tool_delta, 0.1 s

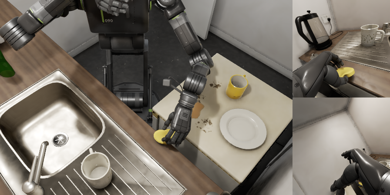R -57 503 750, 97 17 -20, -13 -36 -92, 96, tips 15 -12 123, 21 106 124, 4 106 125, -13 107 122, -28 104 102. L 74 893 459, -44 89 -11, 4 14 99, 37, tips 16 -18 124, 21 -71 125, 4 -71 125, -13 -68 122, -28 -90 109. Camera 1896, 0 82 58, 100 0 0

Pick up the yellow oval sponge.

R500500500500500500500 L466542490499500500498t499497500i500500500m500500500r500502500l500500500
